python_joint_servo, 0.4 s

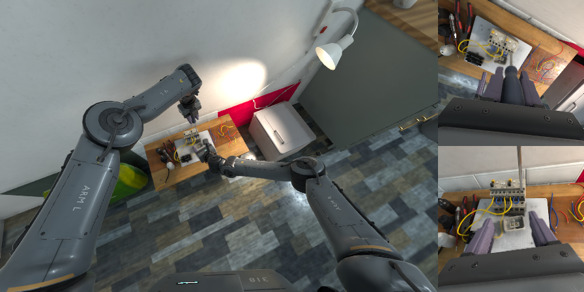R joints 54 13 -107 76 10 -38 -101, 553 95 402, 70 43 -57, 52 -85 0, 64. L joints 92 -1 -130 40 -64 31 -6, 648 117 535, 0 0 -100, 59 -81 0, 30. Torso joints 146. Base. Head -2 67. Camera 219 -2 1175, 39 -1 -92, -4 -100 0
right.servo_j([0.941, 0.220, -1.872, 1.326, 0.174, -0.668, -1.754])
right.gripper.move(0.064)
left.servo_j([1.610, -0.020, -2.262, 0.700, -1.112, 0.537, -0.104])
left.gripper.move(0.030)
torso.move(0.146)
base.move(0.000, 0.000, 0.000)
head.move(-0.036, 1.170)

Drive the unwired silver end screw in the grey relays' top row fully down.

right.servo_j([0.940, 0.220, -1.874, 1.327, 0.176, -0.669, -1.755])
left.servo_j([1.604, -0.019, -2.257, 0.714, -1.109, 0.503, -0.984])
left.gripper.move(0.000)
